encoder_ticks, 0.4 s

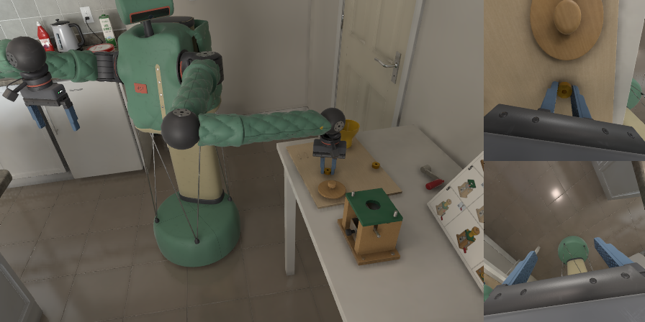R joints 113 29 -87 103 -68 98 -103, 684 1 361, 0 0 -100, 0 -100 0, 110. L joints 94 8 100 119 92 79 53, 346 768 25, 0 0 -100, 0 -100 0, 25. Torso joints 600. Base. Camera 1396 777 824, -77 -25 -58, -25 97 -8
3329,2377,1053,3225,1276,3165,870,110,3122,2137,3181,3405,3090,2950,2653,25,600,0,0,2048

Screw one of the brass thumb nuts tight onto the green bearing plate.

3329,2378,1053,3225,1276,3165,870,110,3139,2132,3154,3401,3062,2964,2683,14,600,0,0,2048
